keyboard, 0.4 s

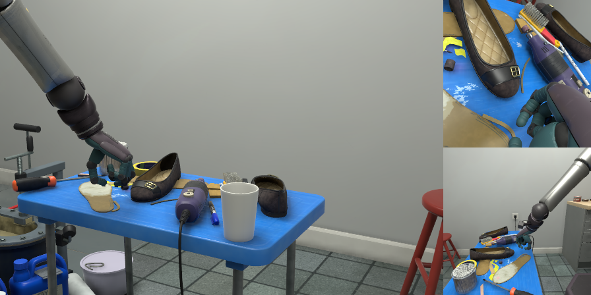R -245 378 1206, -14 99 -4, 95 14 28, 6, tips 17 32 106, 18 62 108, 6 43 74, -10 41 66, -21 39 60. Camera 424, 0 23 97, 100 -1 0

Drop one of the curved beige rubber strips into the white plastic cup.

> d1 f28 s1
